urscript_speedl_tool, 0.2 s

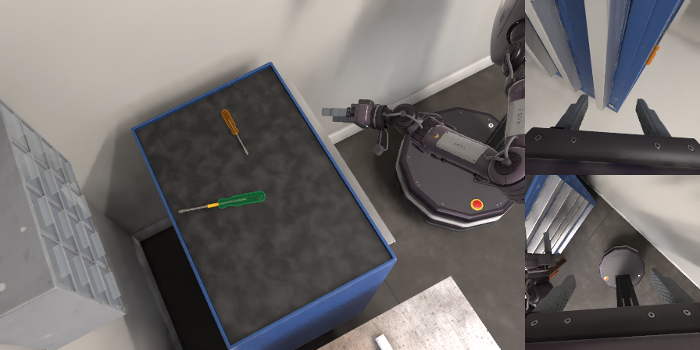R 223 930 929, 0 100 0, 31 0 95, 110. L 79 1196 695, -89 33 30, -41 -88 -24, 70. Camera 2159, -9 91 40, 100 10 0

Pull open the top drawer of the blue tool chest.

speedl(in_tool([0.000, 0.000, 0.000, 0.00, 0.00, 0.00]), a=5) # right
rq_move(0) # right
speedl(in_tool([-0.013, -0.058, 0.024, -0.41, 0.14, 0.32]), a=5) # left
rq_move(93) # left
